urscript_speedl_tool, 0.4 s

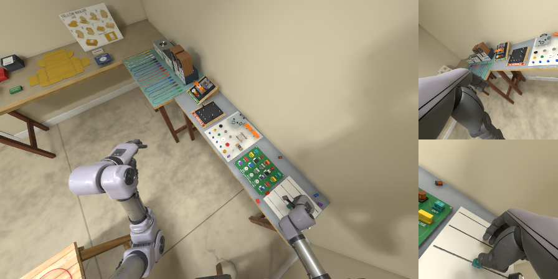R 465 841 23, 1 100 0, 89 -1 46, 25, tips 15 27 124, 22 67 125, 5 67 125, -11 40 66, -27 37 59. L -290 557 178, -7 100 6, -5 5 -100, 96, tips 15 12 123, 26 -105 124, 5 -106 125, -16 -106 122, -40 -102 103. Base. Head -6 64. Camera 930, 0 90 43, 100 0 0

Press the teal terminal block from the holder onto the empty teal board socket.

speedl(in_tool([-0.066, -0.018, 0.066, 0.02, 0.01, -0.30]), a=5) # right
rq_move(188) # right
set_thumb([0.000, 0.000, 0.000]) # right
set_index([0.000, 0.000, 0.000]) # right
set_middle([0.000, 0.000, 0.000]) # right
set_ring([0.000, 0.000, 0.000]) # right
set_little([0.000, 0.000, 0.000]) # right
speedl(in_tool([0.000, 0.000, 0.000, 0.00, 0.00, 0.00]), a=5) # left
rq_move(0) # left
set_thumb([0.000, 0.000, 0.000]) # left
set_index([0.000, 0.000, 0.000]) # left
set_middle([0.000, 0.000, 0.000]) # left
set_ring([0.000, 0.000, 0.000]) # left
set_little([0.000, 0.000, 0.000]) # left
set_base([0.000, 0.000, 0.000])
set_head([0.00, 0.00])
